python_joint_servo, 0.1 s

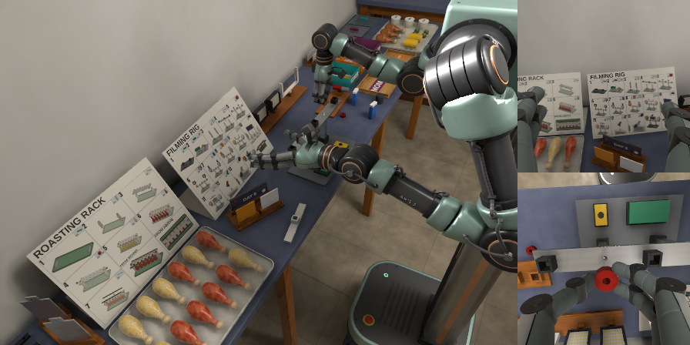R joints 21 1 90 3 -111 -86, 516 -238 219, -1 3 -100, 6 100 2, 16, tips 0 -16 145, 12 17 146, -12 17 146. L joints -36 10 139 0 -23 92, 452 238 383, 98 -7 -18, -10 -99 -11, 126, tips 0 75 145, 12 -74 147, -12 -74 147. Torso joints 930. Base. Camera 56 848 1000, 43 -58 -69, -86 -51 -11
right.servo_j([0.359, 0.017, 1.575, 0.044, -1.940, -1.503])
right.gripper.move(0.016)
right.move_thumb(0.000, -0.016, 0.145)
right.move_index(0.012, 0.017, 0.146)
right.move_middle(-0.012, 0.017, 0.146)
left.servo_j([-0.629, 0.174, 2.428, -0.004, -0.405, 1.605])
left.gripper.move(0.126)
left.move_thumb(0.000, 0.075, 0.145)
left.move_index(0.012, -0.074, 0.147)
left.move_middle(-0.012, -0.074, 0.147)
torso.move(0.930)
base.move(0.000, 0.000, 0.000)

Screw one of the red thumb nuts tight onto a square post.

right.servo_j([0.331, 0.023, 1.550, 0.054, -1.877, -1.504])
right.gripper.move(0.001)
right.move_thumb(0.000, 0.000, 0.138)
right.move_index(0.012, 0.003, 0.141)
right.move_middle(-0.012, 0.004, 0.141)
left.servo_j([-0.628, 0.173, 2.428, -0.003, -0.405, 1.602])
